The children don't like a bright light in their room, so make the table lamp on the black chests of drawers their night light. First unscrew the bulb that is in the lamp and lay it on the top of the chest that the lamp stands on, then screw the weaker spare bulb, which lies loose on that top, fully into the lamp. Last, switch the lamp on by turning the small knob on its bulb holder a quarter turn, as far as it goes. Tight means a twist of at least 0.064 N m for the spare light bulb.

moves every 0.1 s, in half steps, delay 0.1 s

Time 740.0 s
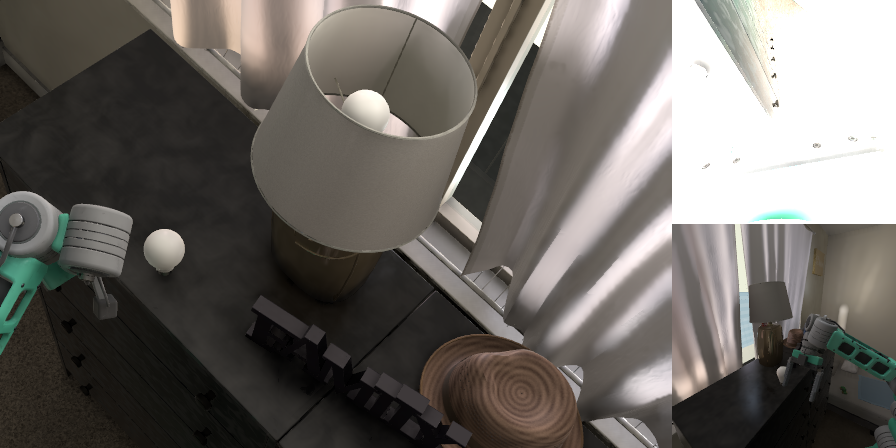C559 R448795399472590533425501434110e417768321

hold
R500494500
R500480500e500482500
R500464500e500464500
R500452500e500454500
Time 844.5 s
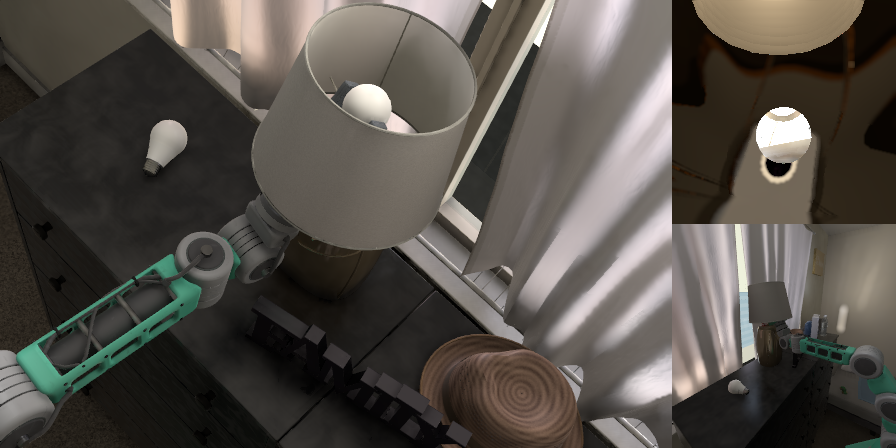C559 R543711417544416533458513590058e442763336

R504500500502454500500
R504500500500440502500
R502500500500432500500
R498498498500432500491
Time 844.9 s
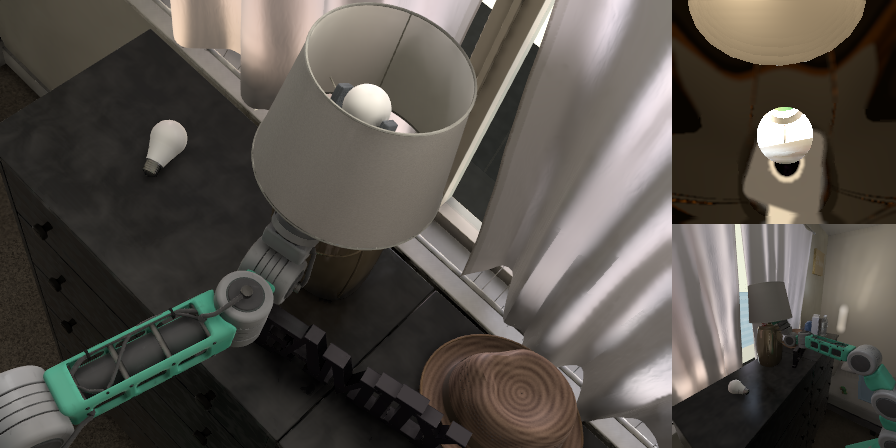C559 R543711417528416547425512565066e452768332

R498502498500444498500
R496500498500464498500
R498502500500488498500
R498498498500510498500
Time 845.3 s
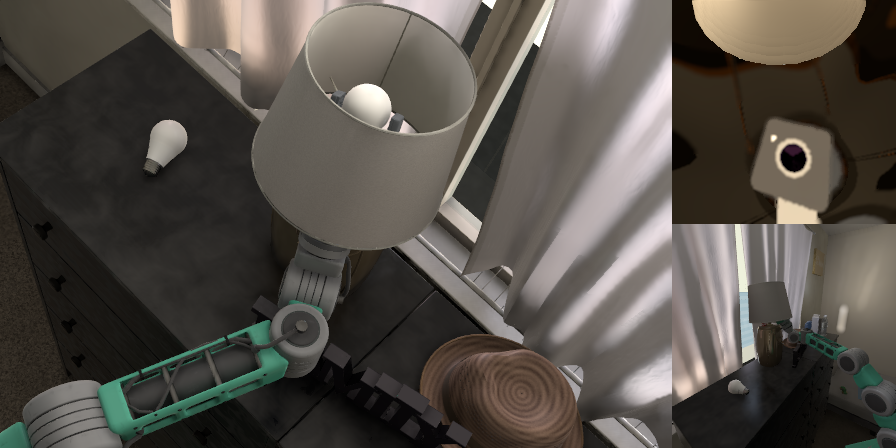C559 R543711417514416552410512543061e462775332

R500498498500528500500
R502498498500544500500
R502498498500554500500
R500500500500558502500
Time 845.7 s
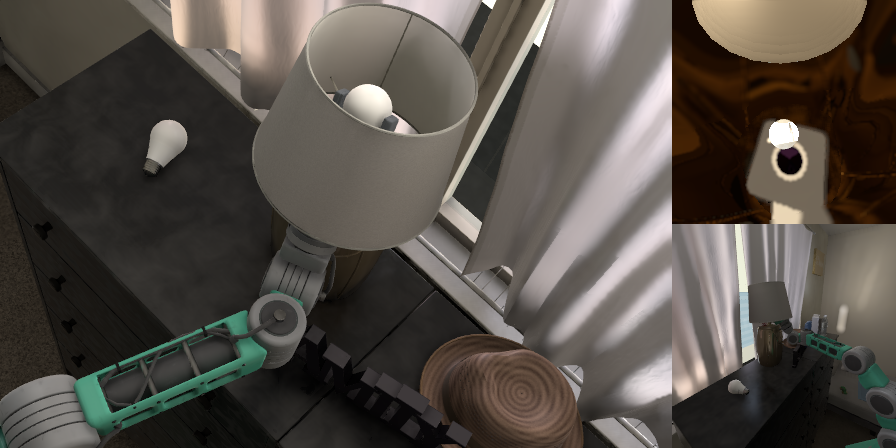C559 R543711417528416547426513566058e452768332

R500500498500556502500
R500500500502550500508
R500500500502538500500
R498500500502522500500
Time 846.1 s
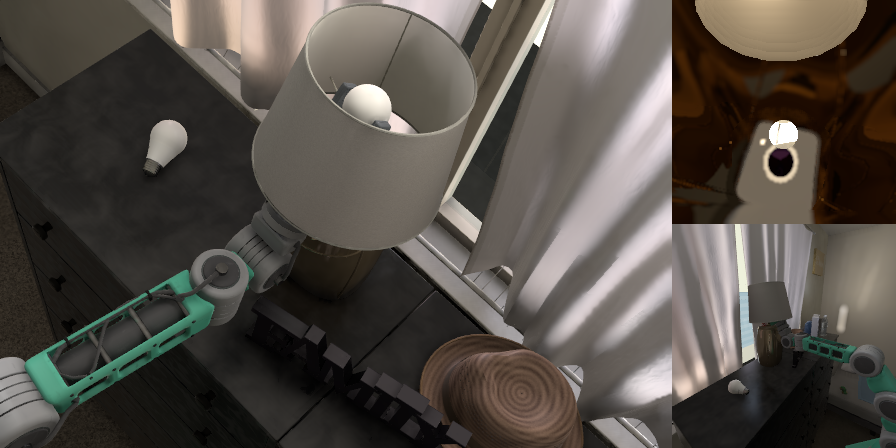C559 R543711417542416534454513588058e442763335

R500500498502500502500
R500500500502478502500
R502498500500456500500
R502500500500442500500
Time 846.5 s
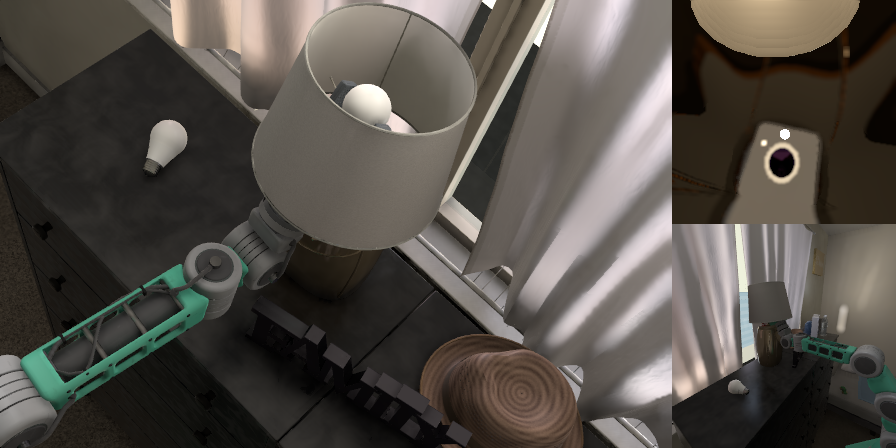C559 R543711417538416539444512582066e444764333

R502500498500432500500
R498498500500430498490
R496500498498442498500
R498502498498462498500
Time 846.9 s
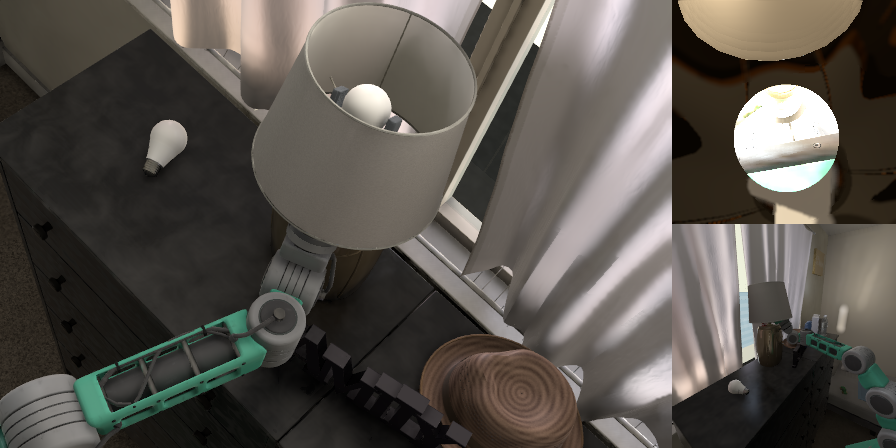C559 R544711417520416550416511552066e456770332

R496500500500484498500
R500500500500506498500
R502500500500528500500
R504500498500544500500
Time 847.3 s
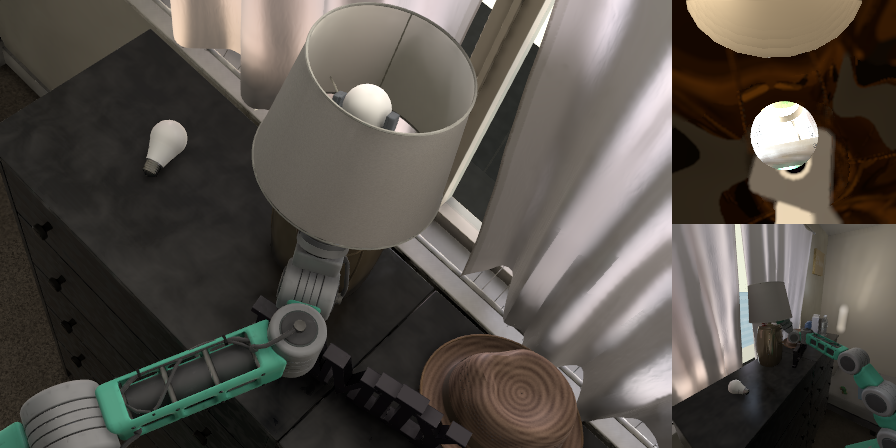C559 R543711417518416551414512550058e459772332

R502500500500552500500
R502502500500558500500
R502502500500556502500
R502502500500552502508
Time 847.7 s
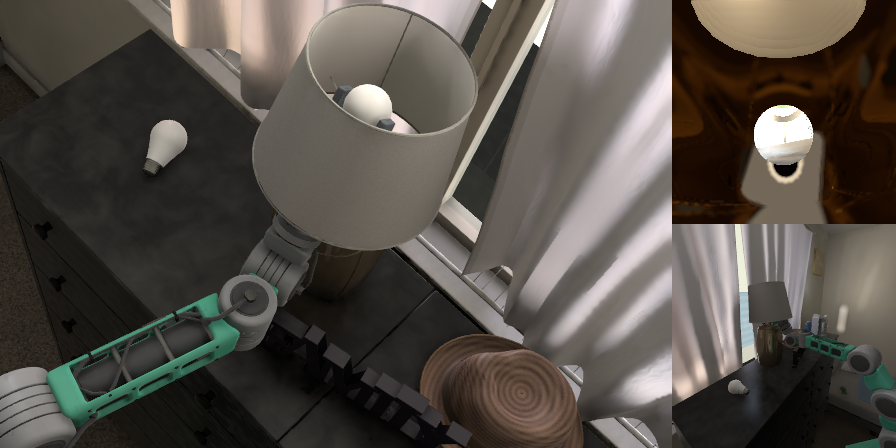C559 R543711417536416541441513579058e446764333

R502502500500540502500
R500502500502526500500
R500500500502502500500
R500498502502480502500
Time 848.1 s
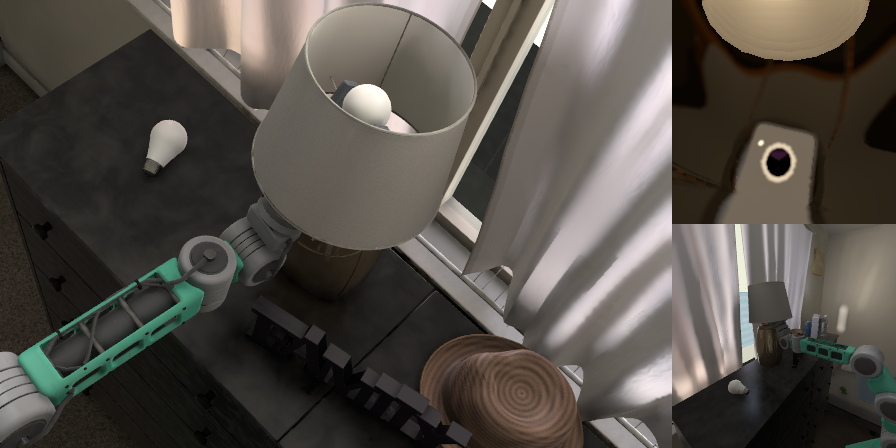C559 R543711417543416533457513589066e442763335

R502498498500458502500
R500500500500442500500
R500500498500434498500
R498500498500430498490
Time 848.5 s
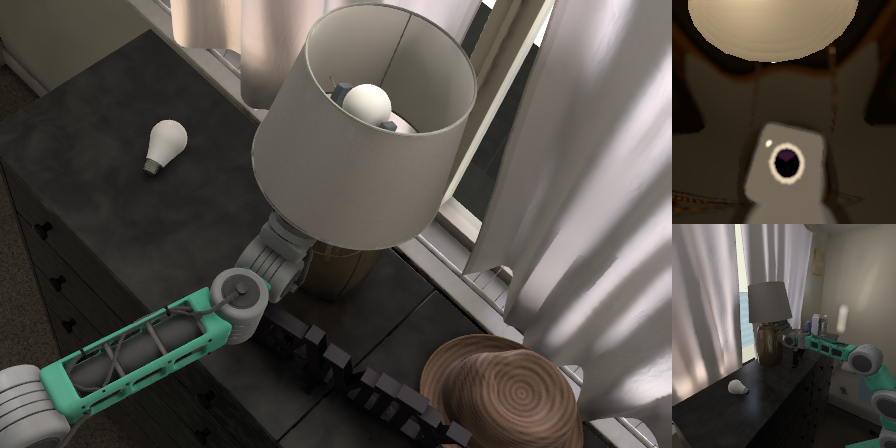C559 R543711417529416546427511567066e451767332

R498500498498442498500
R498500498498460498500
R496498500500482498500
R500500498500504498500
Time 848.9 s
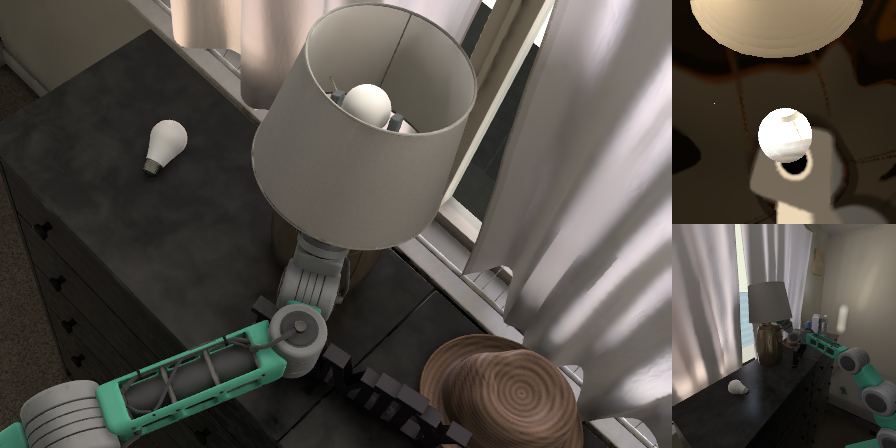C559 R543711417514416553410512542059e462775332

R502500498500526500500
R504500498500542500500
R502500498500552500500
R502500500500558500500
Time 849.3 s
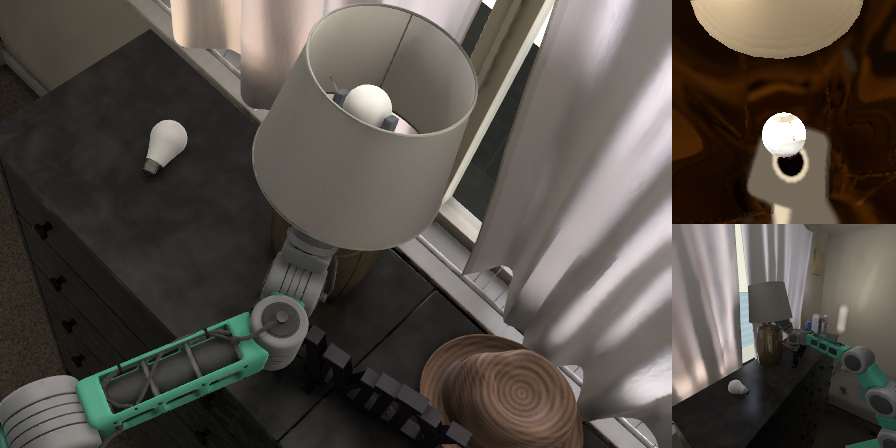C559 R543711417527416547425513565058e453768332

R500502500500556502500
R500502500500552502508
R500502500502540500500
R500500500502528500500
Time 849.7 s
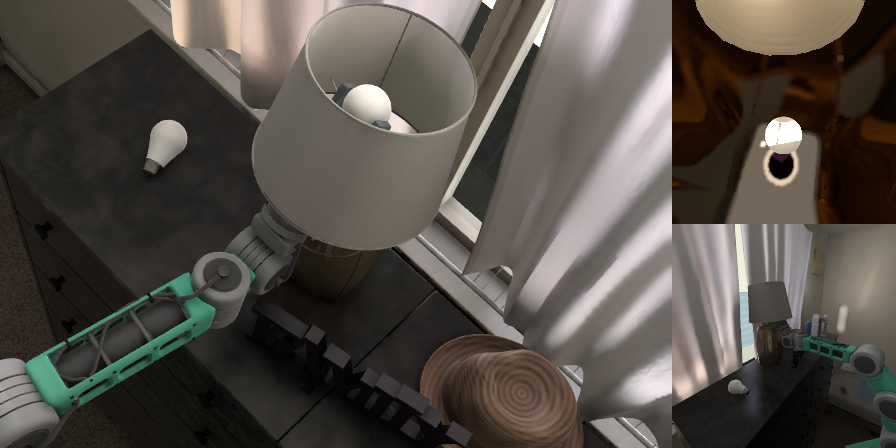C559 R543711417541416536451513586058e444763334

R500500500502504502500
R500500500502482502500
R502500500500462500500
R502500500500444500500
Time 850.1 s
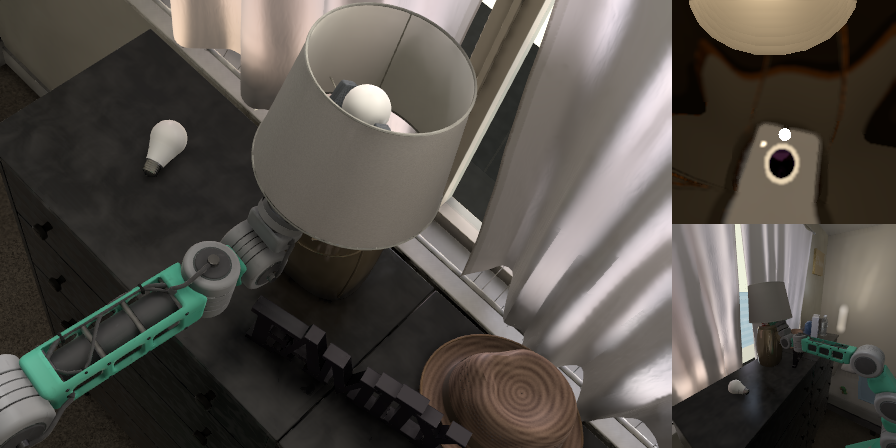C559 R543711417539416538445512583066e444764334

R500500498500434500500
R498498498500430498490
R498500498498440498500
R498502498498456498500
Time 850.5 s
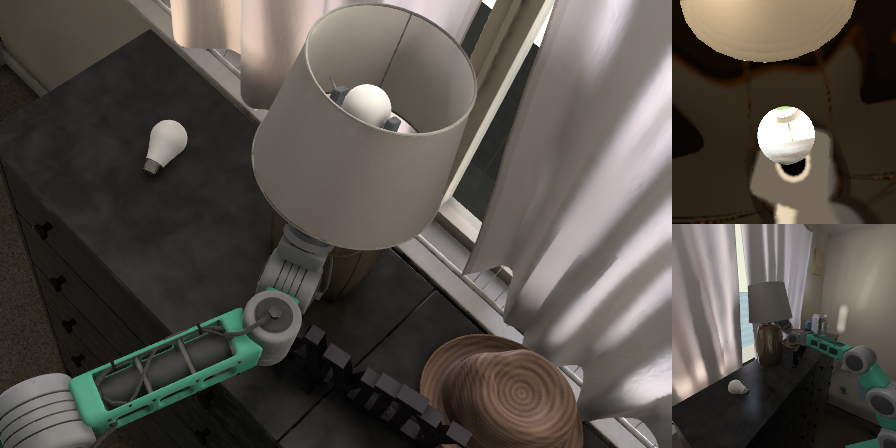C559 R544712417520416551414511550066e458772332

R494498497
R500498498500502498500
R502498498500524498500
R502498498500540500500
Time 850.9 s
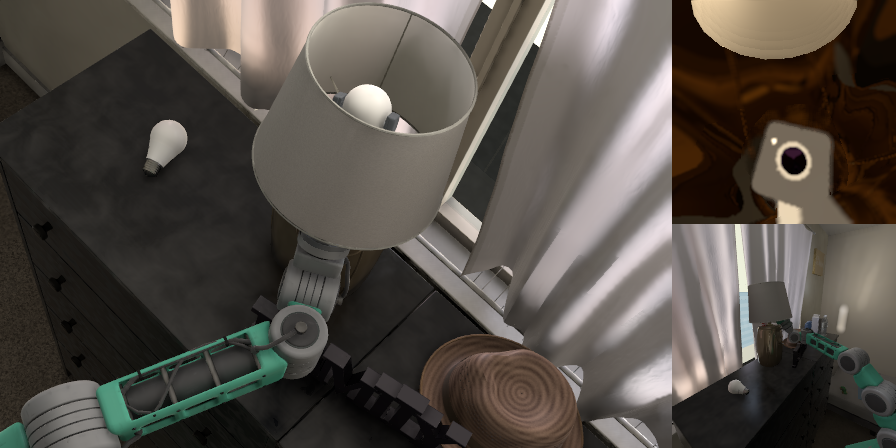C559 R543711417517416552414512549058e460773332

R502500498500552500500
R502500498500558500500
R500500500500556500500
R500500500502552500500
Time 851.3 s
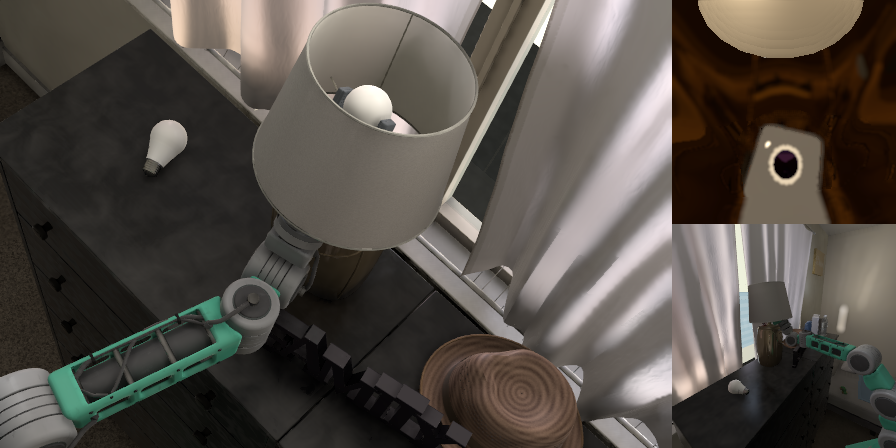C559 R543711417536417542439513578058e446764332

R500500500502542500500
R500500500502528502500
R500500498502516502500
hold
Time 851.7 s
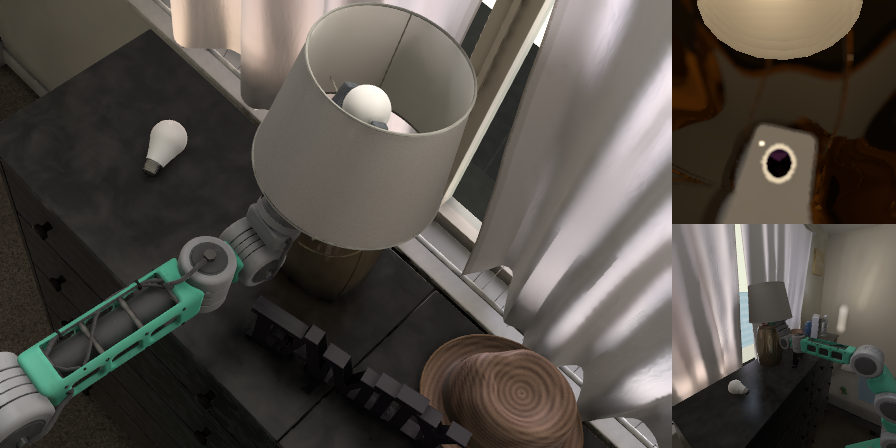C559 R543711417544416533458513590058e441763336

hold
R500500498502488500508
R500500498502474500500
R502500500500456500500
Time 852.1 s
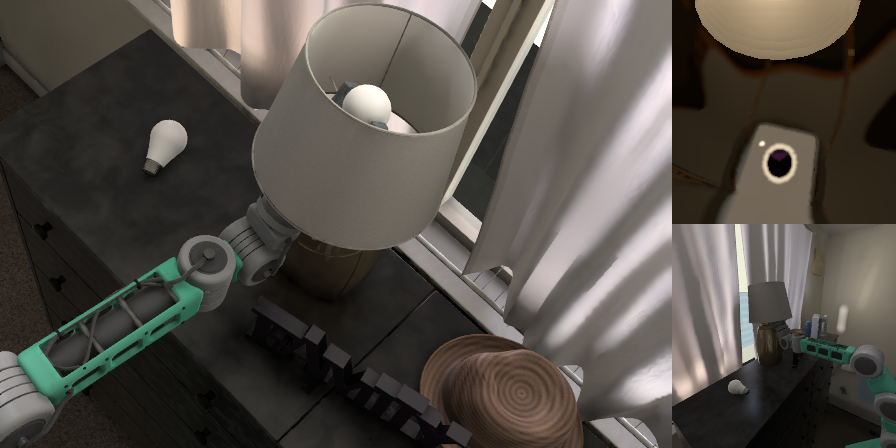C559 R543711417543416534454513588058e442763335

R502500500500442500500
R502500498500432500500
R498500498500430500491
R496500498500442498500
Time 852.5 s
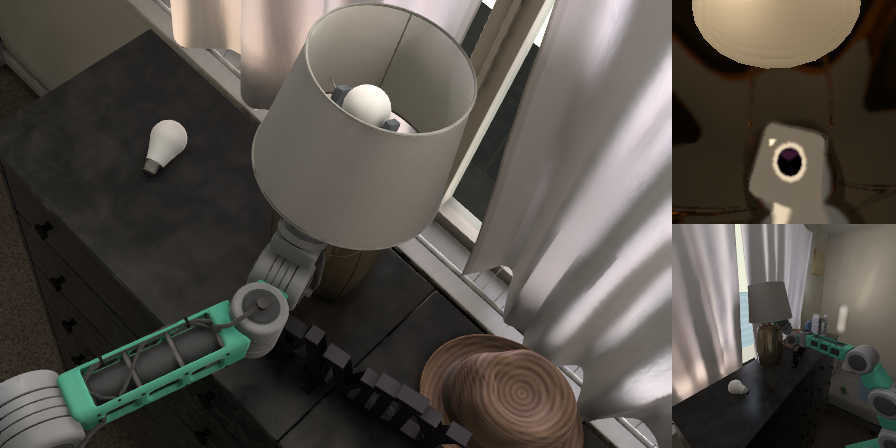C559 R544711417523416550419511557066e455770332

R496500498498460498500
R498500500498484498500
R500498496500508498500
R502498496500528500500
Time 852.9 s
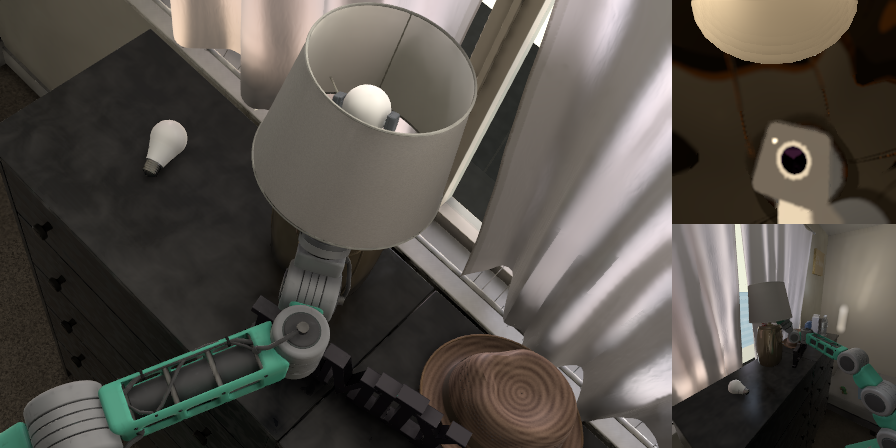C559 R543711417515416553412512545058e461774332

R502498496500542500497
R500500496500552500500
R500500500500558500500
R500500500500556500500
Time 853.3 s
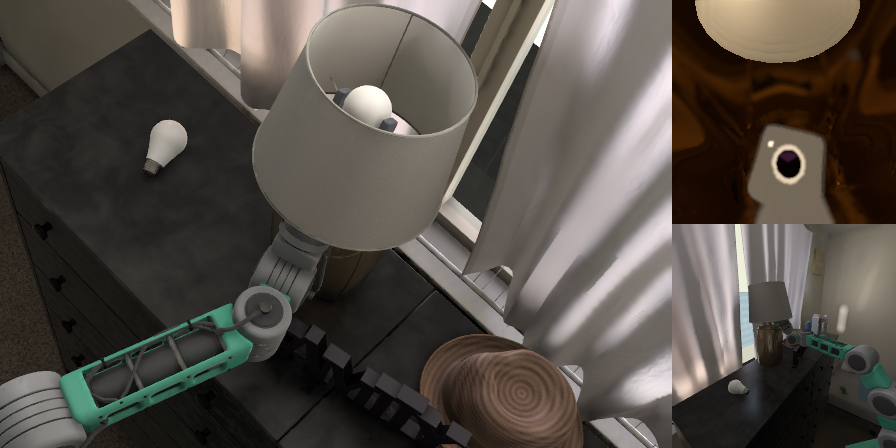C559 R543711417530417546429512569058e452767332

R498500498500552500508
R498500498502540500500
R498500500502524500500
R500500500500502500500
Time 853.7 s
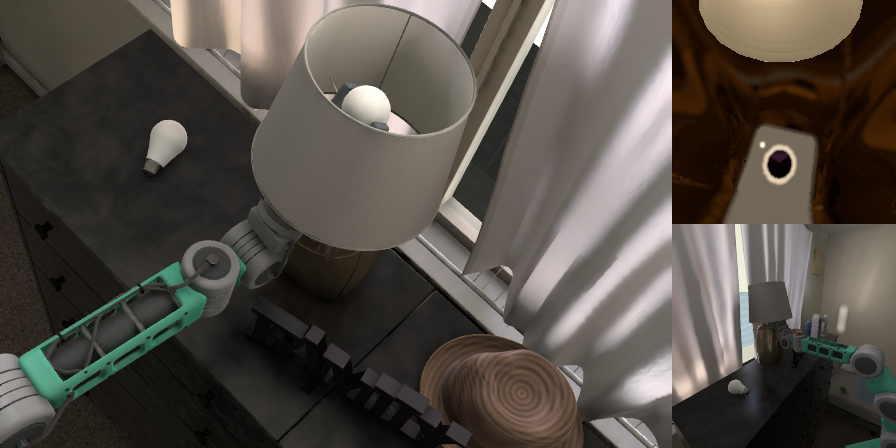C559 R543712417544416533457513589058e442763335

R500500500500480502500
R502500498502458502500
R502500502502442500500
R500500502500432500500
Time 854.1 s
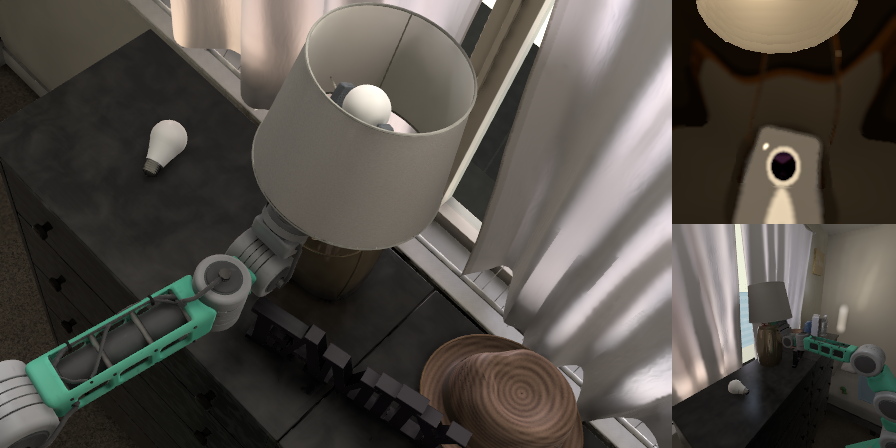C559 R543712417537417541440512579066e444763333

R498498498500430498490
R496498498498442498500
R498502498498458498500
R498500498500482498500
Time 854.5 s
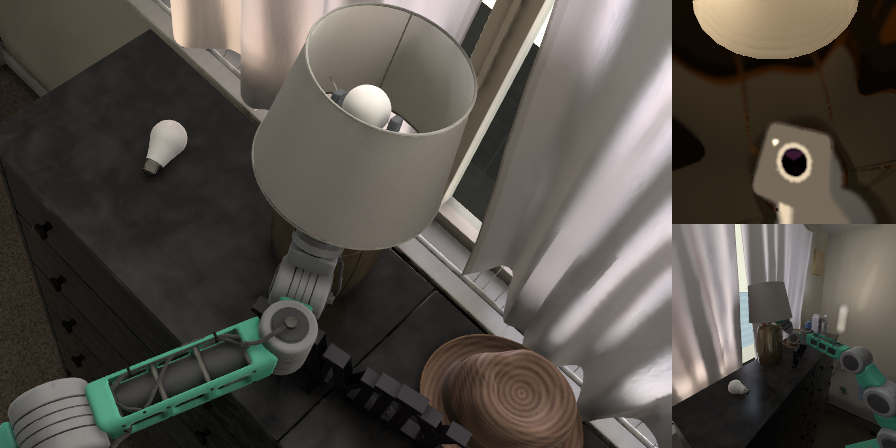C559 R543711417515417553411512544066e461774332

R500500500500506498500
R500498500500526498500
R502498498500540500500
R502500498500552500500
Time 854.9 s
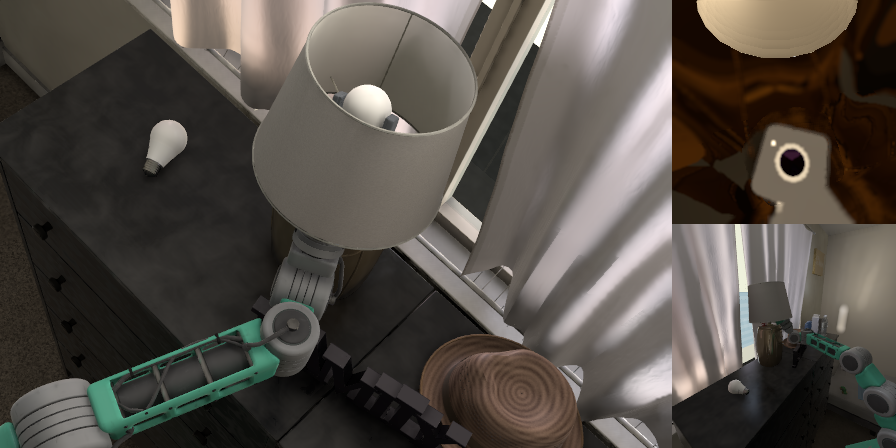C559 R543712417522417550419512557058e456770332

R502500500500558500500
R502500500500558502500
R500500500500552502508
R500500500502540500500
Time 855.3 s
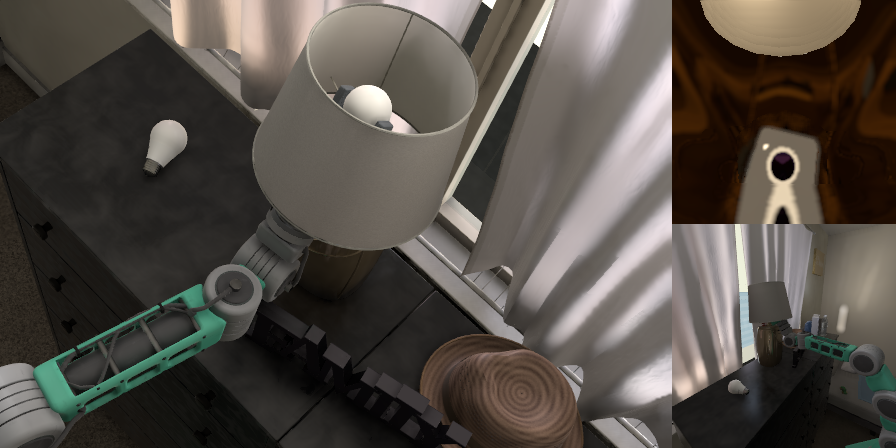C559 R543712417540417538448513584058e443763333

R500500500502526500500
R500500500502504500500
R500498502502482502500
R504500500500460502500
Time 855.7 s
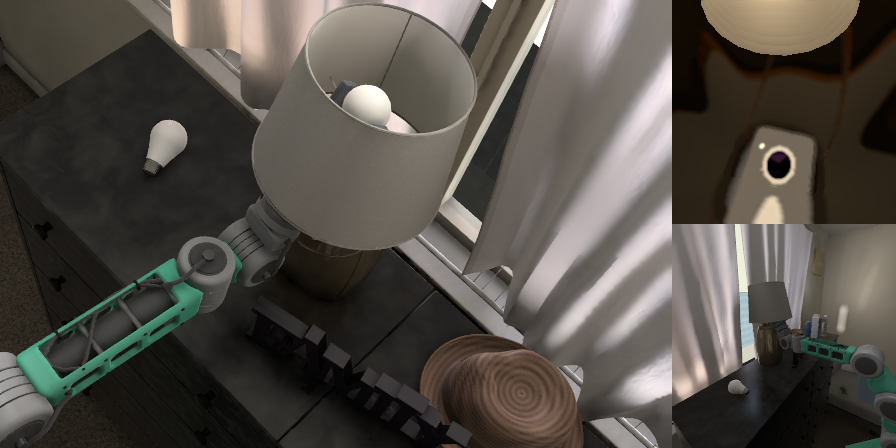C559 R543712417543417535452512587066e442763335

R502500500500444500500
R500500498500434498500
R498498498500430498490
R496500498498440498500
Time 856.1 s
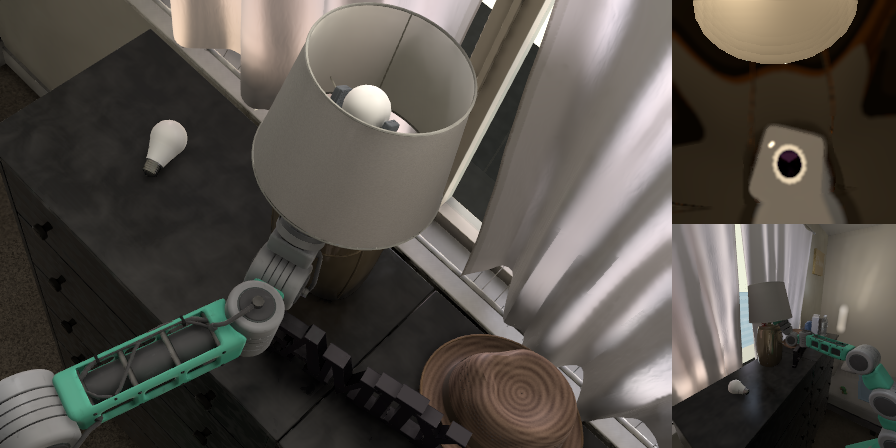C559 R544711417524417549420511559066e455769332

R496500498498456498500
hold
R502500498500504498500
R502500498500526500500
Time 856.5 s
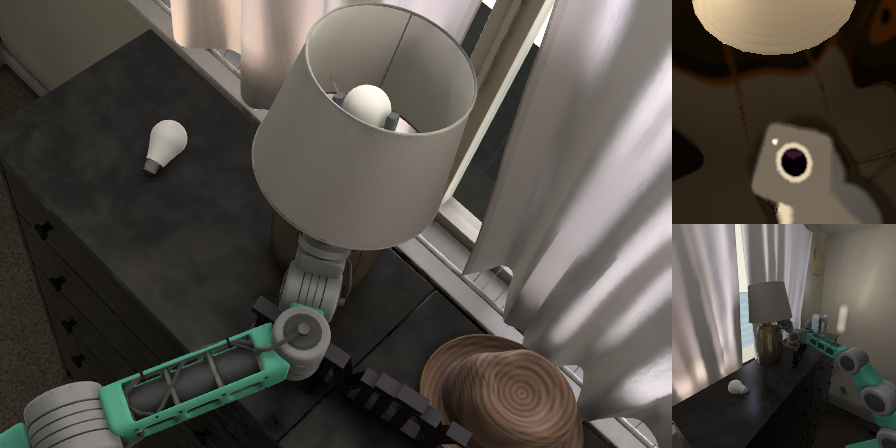C559 R543711417514417554410512542058e462775332

R502500498500540500500
R502500498500550500500
R502502500500558500500
R500502500500558500500
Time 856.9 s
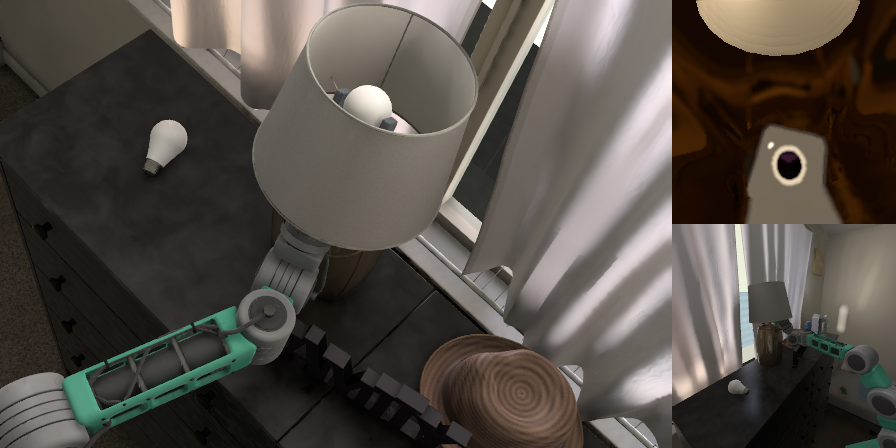C559 R543711417532417545431513572058e449765332

R500502500500552500508
R500502498502542502500
R500502498502528502500
R500502500502506500500
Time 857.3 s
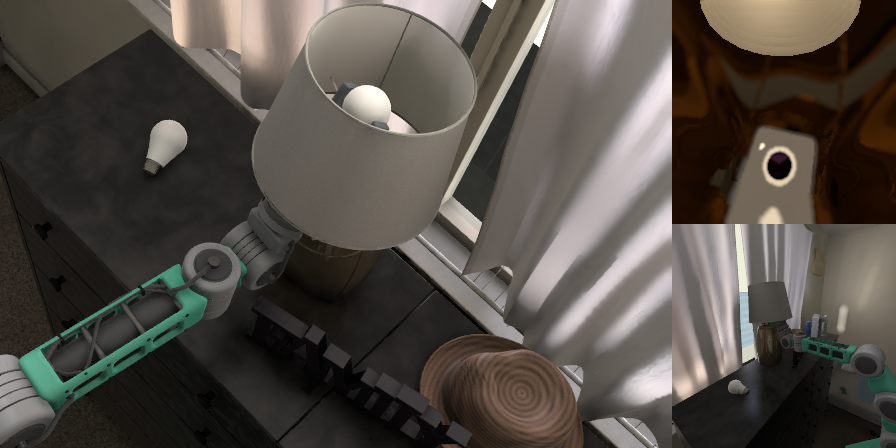C559 R543712417544417534456513589065e441763335

R500498500502486500500
R502498502500464502500
R500498500500444500500
R500500498500434500500
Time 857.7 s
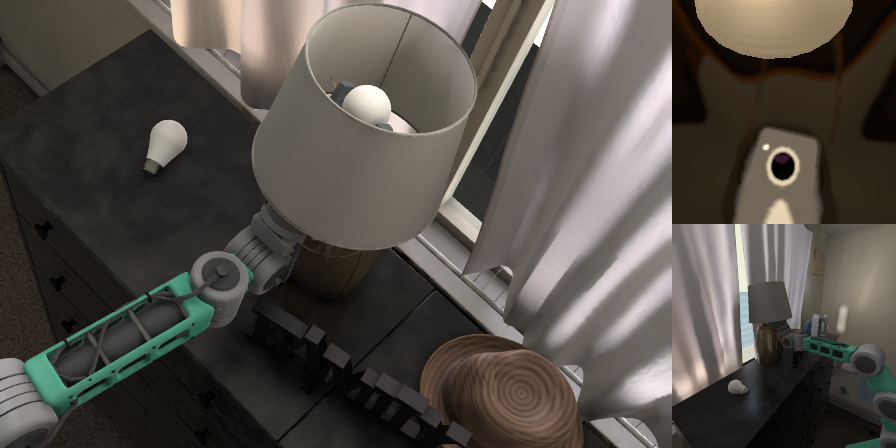C559 R543712417536417542438512577066e446764332

R500500498500430498490
R496498498500438498500
R498502498498454498500
hold
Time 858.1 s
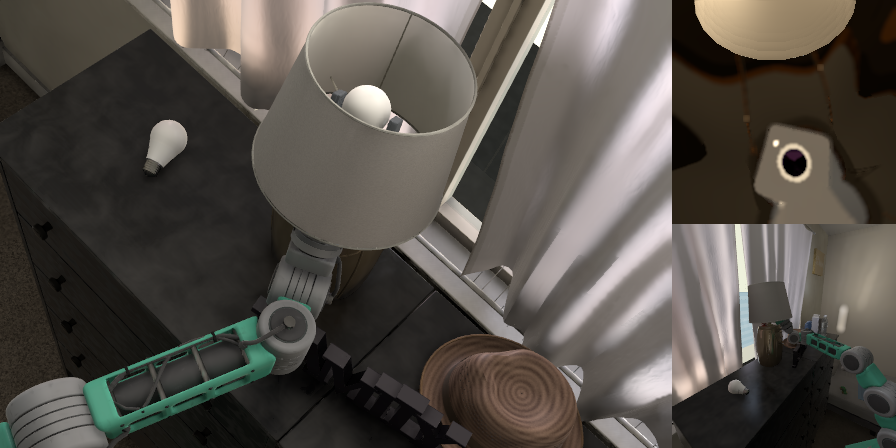C559 R543712417518417552413511547062e458771332

R500500498500502498500
R502500498500522500500
R502500498500538500497
R502500498500550500500
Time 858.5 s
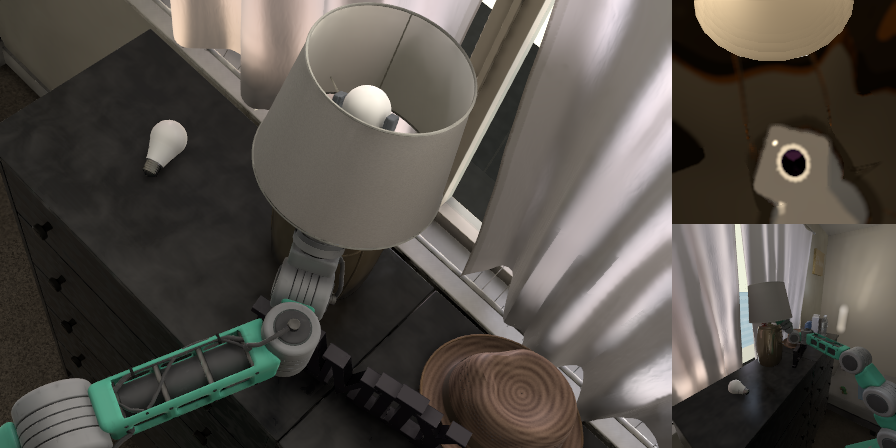C559 R543712417522417551417512555058e456770332

R502500498500558500500
R500500498500558500500
R500500498500554500500
R500500498500542500500
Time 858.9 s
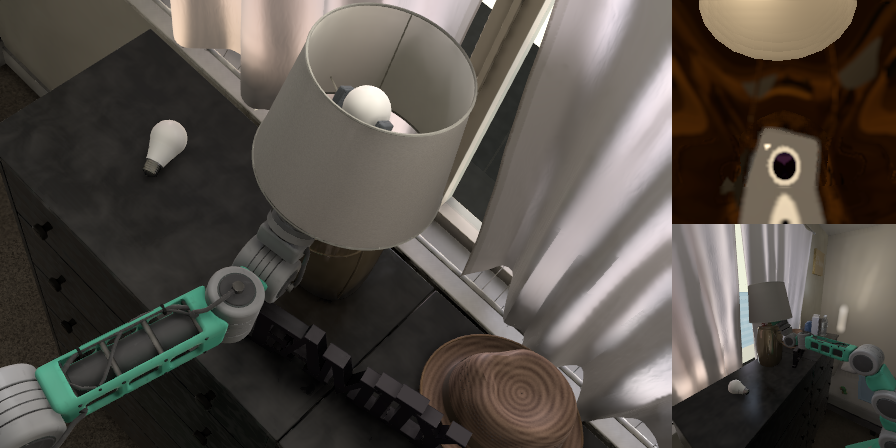C559 R543712417540417539446513583058e444763333

R498500500500530500500
R498500500502518500500
hold
R500500498
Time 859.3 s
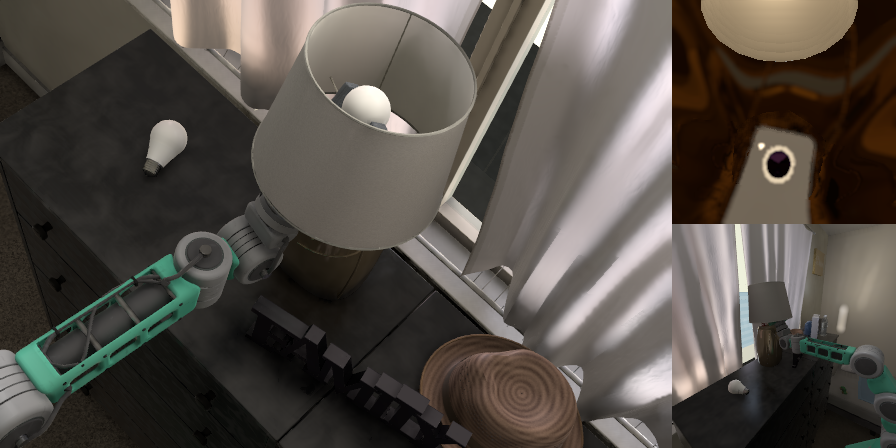C559 R543712417545417532459513590058e441763336

hold
R500500498500498502508
R500500498500492502500
R500500498500480500500
R500500500502462500500
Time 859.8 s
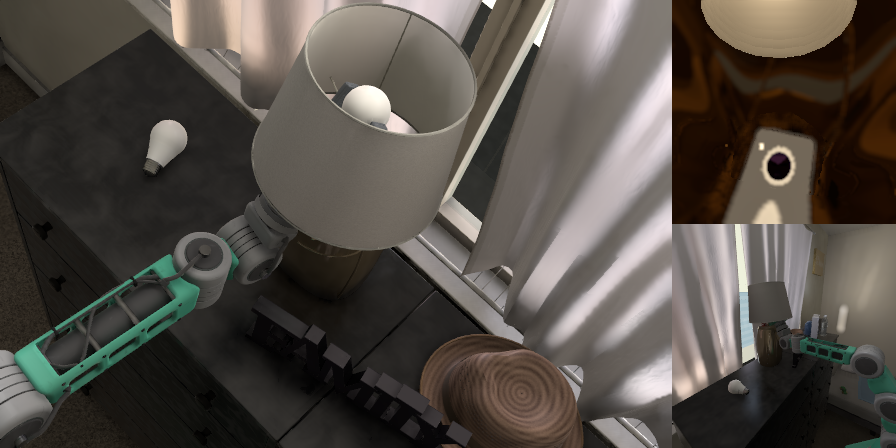C559 R543712417544417534456513589061e442763334

R502500500500446500500
R502500500500434500500
R498498498500430498500
R496498498498438498490
